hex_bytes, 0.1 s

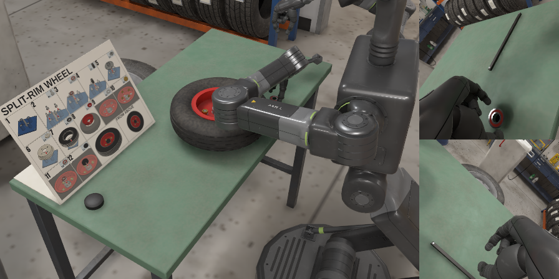R 262 774 1472, -1 100 -1, -92 0 39, 10, tips 15 29 124, 15 64 125, 6 43 74, -10 41 66, -21 39 60. L 226 911 1270, 0 100 0, 38 0 -92, 30, tips 15 -16 124, 15 -78 125, 6 -43 74, -10 -40 67, -22 -39 59. Base. Camera 940, 0 66 75, 100 0 0

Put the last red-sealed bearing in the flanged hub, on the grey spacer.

800800800800800800E5C800800800800800800800800800800800800800800800802801827800800800AF7800800800800800800800800800800800800800800800800800800
